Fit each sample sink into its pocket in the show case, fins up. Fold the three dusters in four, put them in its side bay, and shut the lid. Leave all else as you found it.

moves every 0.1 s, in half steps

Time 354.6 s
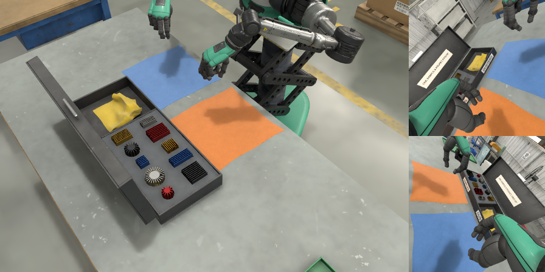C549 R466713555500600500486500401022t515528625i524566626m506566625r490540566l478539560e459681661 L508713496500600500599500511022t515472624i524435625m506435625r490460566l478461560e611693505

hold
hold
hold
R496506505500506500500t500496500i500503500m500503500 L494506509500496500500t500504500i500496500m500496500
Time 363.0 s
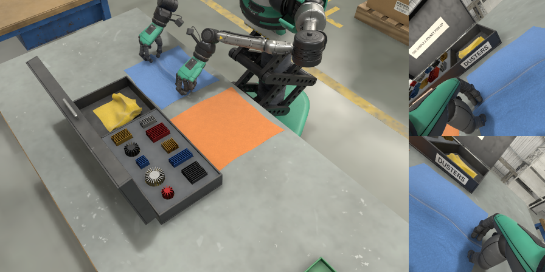C549 R447752569501600500421501439024t515525625i524563626m506565625r490540566l478539560e457690669 L483751521499600500579501562023t515475624i524437626m506436625r490460566l478461560e583696504

Rt500505500i500494500m500495500 Lt500495500i500506500m500505500
Rt500506500i500494500m500495500 Lt500495500i500506500m500505500
Rt500506500i500494500m500495500 Lt500495500i500506500m500505500
R497510501t500506500i500493500m500495500 Lt500495500i500506500m500505500
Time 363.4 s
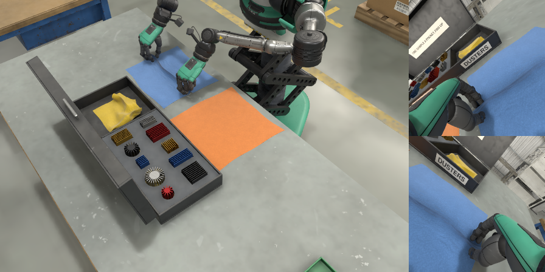C549 R447752569501600500421501439011t515531625i524556626m506559625r490540566l478539560e457690669 L483751522499600500579501562011t515469624i524444626m506443625r490460566l478461560e582696504

Rt500506499i500493499m500495500 Lt500495500i500506500m500505500
Rt500506500i500493498m500495500 Lt500495500i500506499m500505500
R500508500t500505500m500495500 Lt500494500i500505499m500505500
Rt500501500m500495500 Lt500494500m500506500
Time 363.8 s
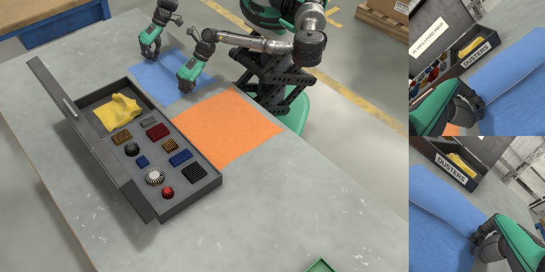C549 R447752569501600500421501439000t515536625i525549625m506552625r490540566l478539560e457690669 L483751522500600500579500562001t515465625i525450626m506449626r490460566l478461560e582696505

R498510499m500495500 Lt501492497i498504498m500503498
Rt501509497i498498499m500497498 Lt502477492i496511496m499510495r500500498l501499498
Rt502522492i496493497m499493495r500501498l501501498 Lt504466485i494515493m498515491r500500497
Rt504533485i495487494m498488492r500500497 Lt505462482i494516492m497516491r500500497l501499497
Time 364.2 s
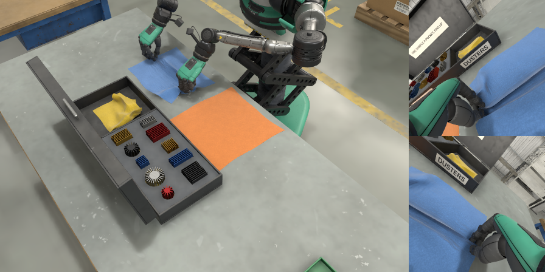C549 R447752569501600500421501439000t514537625i524550625m506550625r490540565l479539559e457690669 L483751522500600500579500562000t515463625i525453625m507452625r490460564l479460558e582696505

Rt505536483i495484492m498485491r500500497l501500497 Lm497516490r500500497
Ri496483492r500500497l500500497 Lr500500497l500500498
Rr500500497 Lr500500497l500500498
Rr500500497l500501498 Lr500500497l500500498
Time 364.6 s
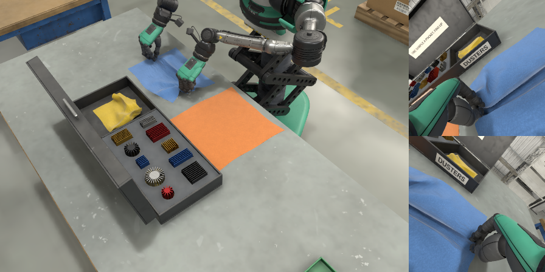C549 R447752569501600500421501439000t516539624i525550625m507550625r490540561l479540555e457690669 L483751522500600500579500562000t515462625i524452625m506452625r490460561l479460555e582696505

Rr500500497l501501498 Lr500499497l500499498
Rl500501498 Lr500499497l500499498
Rr500501497l500501498 Ll500499498
R497502501l500501498 L501502496r500499498l500499498
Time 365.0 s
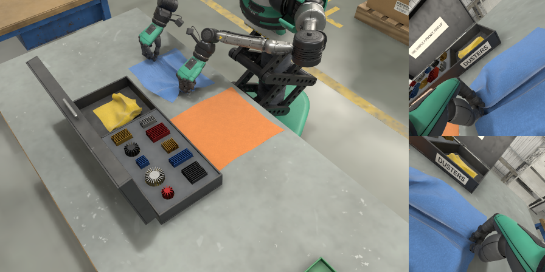C549 R447752569501600500421501439000t516539624i525550625m507550625r490541558l479541553e457690669 L483751522500600500579500562000t515462625i524452625m506452625r490459557l478459553e582696505

R497488501 L501488496
R496470499r499501499 L499470497r499499499
R496454499 L499454497498500499500r499498499
R495450496499500502500r500502499 L495450496
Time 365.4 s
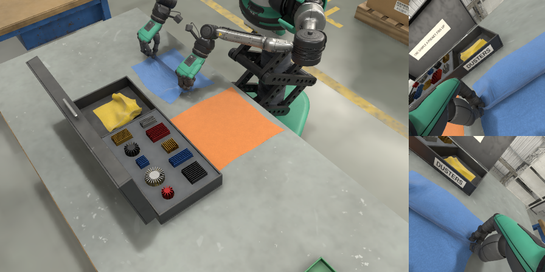C549 R447747569501600500421501439000t516539624i525550626m507549625r490542556l478542551e457688669 L483746521500600500579500562000t515462625i524452625m506452625r490458556l478458551e582694505

R490452494499500502500l500500499 L492452493
R485456490499500502500 L487456488499500502500
R484456487499500504500e505480493 L484456487497500503500e491482505
R484456487 L484456487e493478506
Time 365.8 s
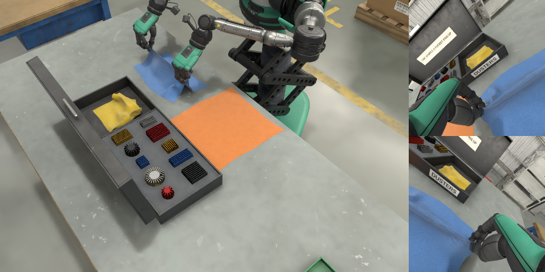C549 R444737567499600500421499439000t516539624i525550626m507549625r490543556l478542551e458685668 L480736519499600499579501562000t515462625i524452625m506452625r490457556l478458551e581691506

R483454489497500503500 L486454488497500501500
R484454487 L484456487499500504500
R482460486 L482460486
R478462485499500502500 L479462483499502502500
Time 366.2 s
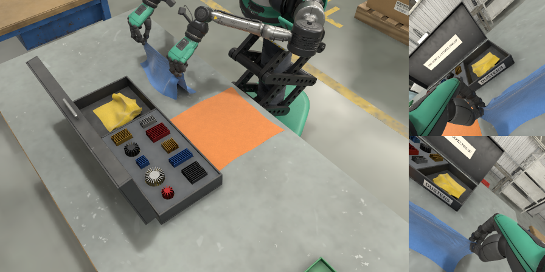C549 R440727564498600498421497439000t516539624i525550626m507549625r490543556l478542551e459682666 L477726516498600498579503562000t515462625i524452625m506452625r490457556l478458551e579687507

R477464482499500504500 L477466482497502503500
R473468481497500503500 L475468481497500503500
R472472478497500503500 L472472478
R469476476 L469476475499500502500
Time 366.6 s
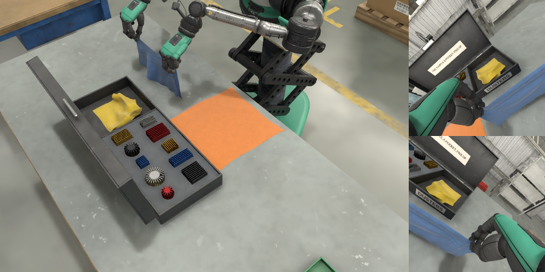C549 R434720559496600497421495439000t516539624i525550626m507549625r490543556l478542551e459681662 L471719512496600496579505561000t515462625i524452625m506452625r490457556l478458551e575685509

R466480473499500504500 L467478474497500503500
R467482474 L469480475497500503500e478490511
R470482477e505492476 L473482476e479490509
R476484484497500501500 L477486482499500502500e481492510
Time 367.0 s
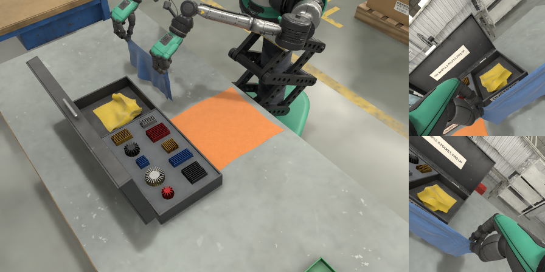C549 R427716554494600496421493439000t516539624i525550626m507549625r490543556l478542551e460680655 L464715506495600495579507561000t515462625i524452625m506452625r490457556l478458551e569684511

R483488489 L484490487e486496507
R490496492 L490494492499500502500
R495496496
R500498500499500502500
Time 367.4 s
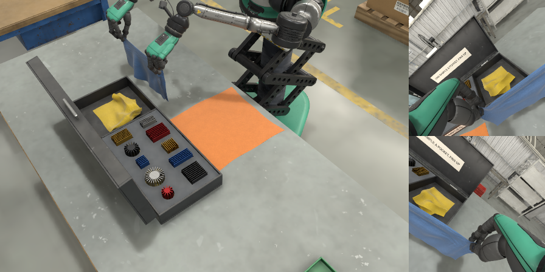C549 R425715552494600496421493439000t516539624i525550626m507549625r490543556l478542551e460679653 L461714504494600495579508561000t515462625i524452625m506452625r490457556l478458551e567683512

hold
hold
R499500502
hold
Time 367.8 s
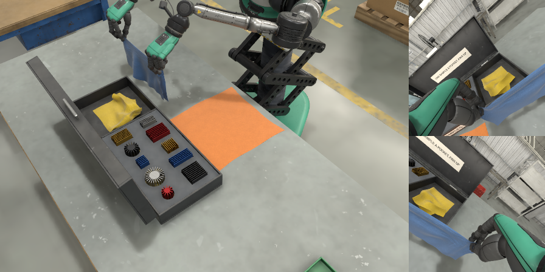C549 R425715552493600495421492439000t516539624i525550626m507549625r490543556l478542551e460679653 L461714505494600495579508561000t515462625i524452625m506452625r490457556l478458551e567683512

hold
hold
hold
hold
R503508503 L504508501497500501500
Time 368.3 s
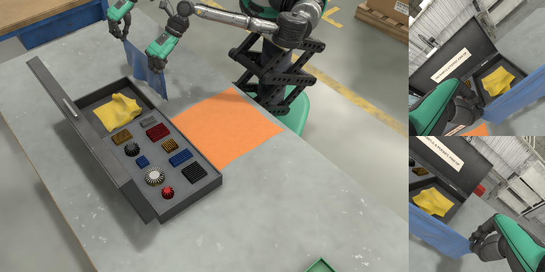C549 R425715552493600495421492439000t516539624i525550626m507549625r490543556l478542551e460679653 L461714505494600495579508561000t515462625i524452625m506452625r490457556l478458551e567683512

R509516506497500501500 L507518505
R513524510497500503500 L512526507497500503500
R518530514496502505500 L517528511498500506500
R523530518494502509500 L523528518494500509500
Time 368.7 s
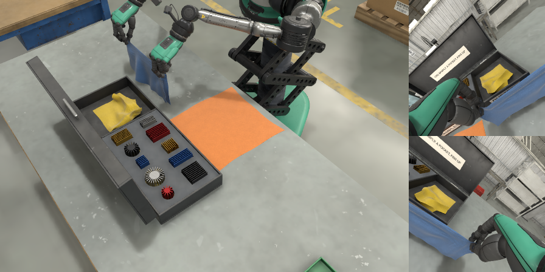C549 R428721554490599493421488440000t516539624i525550626m507549625r490543556l478542551e459681657 L464720507491599492578512561000t515462625i524452625m506452625r490457556l478458551e571686510

R526524521492500510500 L527526519494500509500
R529522525493498508500 L528524522493500508500
R529524525494500509500e500500532 L530524523493500508500
R528524522494500509500 L530524523494500509500
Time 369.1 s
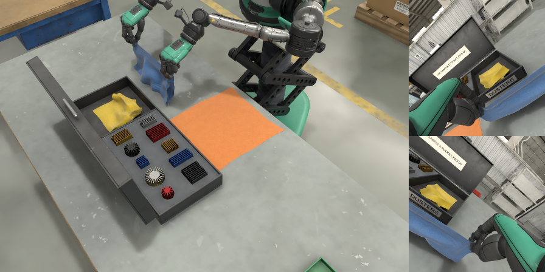C549 R433726559483598487423479440000t516539624i525550626m507549625r490543556l478542551e458683665 L470725511484598487577521560000t515462625i524452625m506452625r490457556l478458551e578688507

R529522520494500509500 L529524520494500509500
R527526519495500507500 L527528519493500508500
R524528521495500507500 L526528521493500506500
R526528521495500507500 L526528521495500507500
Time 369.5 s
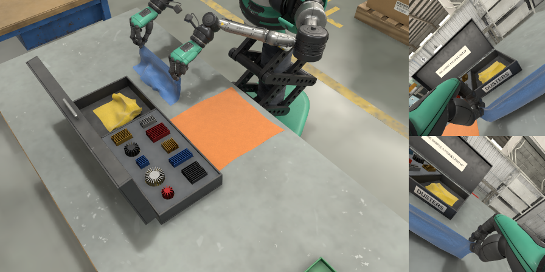C549 R439731563478596483424472441000t516539624i525550626m506549625r490543556l478542551e458685670 L476731515478596482576528559000t515462625i524452625m506453625r490457556l478458551e584691505

R528528522495500507500 L527526519495500507500e524506495
R526526521493500506500 L529526520495502507500
R526526521493500506500 L526526521495502507500
R526528521495500507500 L526528521493500506500
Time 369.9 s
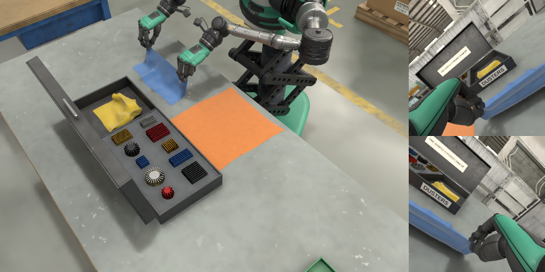C549 R445737567473594479426466443000t516539624i525550626m506549624r490543556l478542551e458688675 L481736520473594479574534557000t515462625i524452625m506453625r490457556l478458551e588693504

R526528521494500509500e500512511 L526528521493500506500
R527526519494500509500e501508509 L527528519495500507500
R527526519495500507500 L527528519495500507500
R526526521495500507500 L527524519493500508500
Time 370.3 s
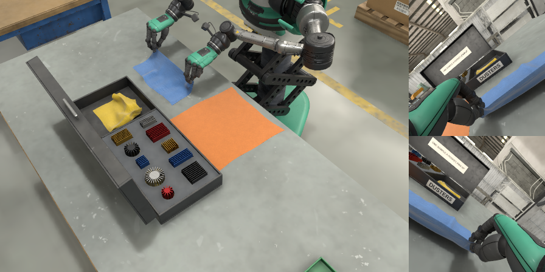C549 R450743571468591475428459444000t516539624i525550625m506549624r490543556l478542551e457691677 L487742524468591475572541556000t515462625i524452625m506453625r490457556l478458551e591697503

R526528521495500507500 L528528522493500506500
R523526518495500507500 L525526519495500507500e506510500
R519522516496500505500 L520522515496500505500
R514516512497500503500 L515516510497500503500
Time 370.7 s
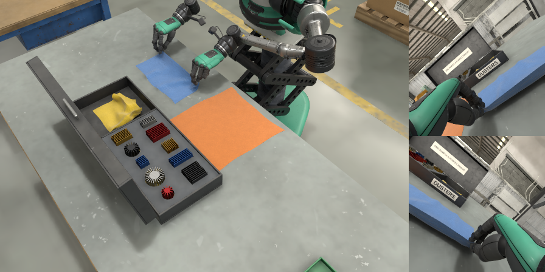C549 R455748575464589472430454446000t516539624i525550625m506549624r490543556l478542551e457695679 L491747528464589471570546554000t515462625i524452625m506453625r490457556l478458551e593700503

R510512508499500504500 L511512509499500504500
R505506504 L505506504499500502500
L502502501
hold
hold
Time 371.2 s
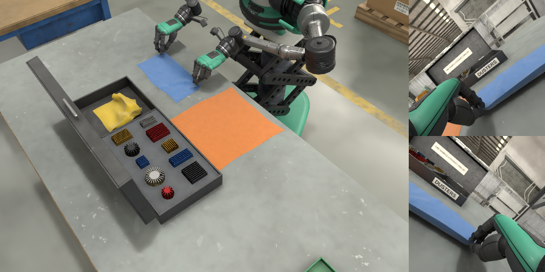C549 R455749576463588471430453446000t516539624i525550625m506549624r490543556l478542551e457696679 L492749528463588471570547554000t515462625i524452625m506453625r490457556l478458551e593701503

hold
hold
L501500498
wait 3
Rt503530485i495486493m498489493r500500501l500500501 Lt504469485i495514493m498512492r500500501
Rt501515493i498498498m499500497r500499502l501498502 Lt502484493i499499500m500500497r500500503l500501501
Rt499496499i500512501m500512500r500498505l501498505 Lt501503498i501489500m500487500r500501506l501501504
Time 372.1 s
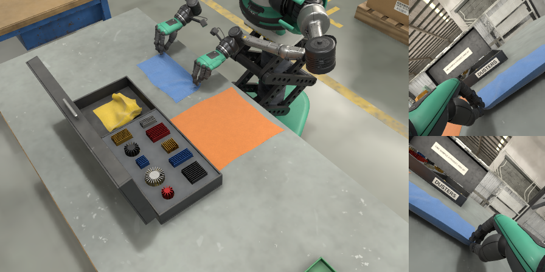C549 R455749576462588471430453446000t517540624i525552626m508550624r490543557l478541552e457696679 L492749528463588471570547554000t515461624i524450625m507451624r490457557l478458551e593701503

Rt498489500i500510499m499515501r500498508l501498507 Lt500510500i501485501m500483501r500502506l501502505
Rt498485501i499514499m499515502l500499506 Lt499514501i500484500m499484501
Rt499491501i499507500m499507501r500499505 Lt499509501i499492500m500493501r500500502
Rm500501500 Lt500503500r500500502l500500502
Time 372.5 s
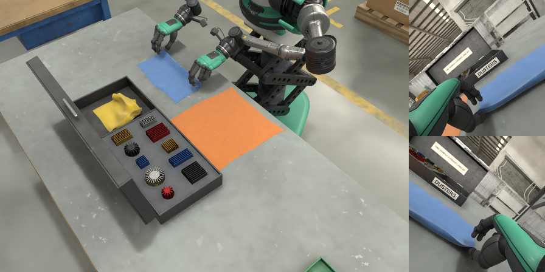C549 R455749576462588471430453446023t515528624i524566625m506567625r490541565l479539559e457696679 L492749528463588471570547554024t515472624i524434626m506433625r490459563l479460556e593701503

Lr500500502
Rt500501500i500499500 Li500501500m500501500l500500502
Lr500501501
Lr500501501
Ll501500501
hold
R507494505501500498500t500494500i500506500m500506500 L507496505t500506500i500494500m500494500
